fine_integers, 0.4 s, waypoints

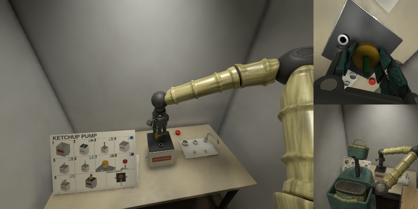R 632 -103 190, 0 0 -100, 96 30 0, 52. Camera 139 -14 693, 85 -13 -51, -15 -99 0
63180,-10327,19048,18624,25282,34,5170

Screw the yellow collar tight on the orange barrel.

63211,-10269,19126,27342,15451,11,4811
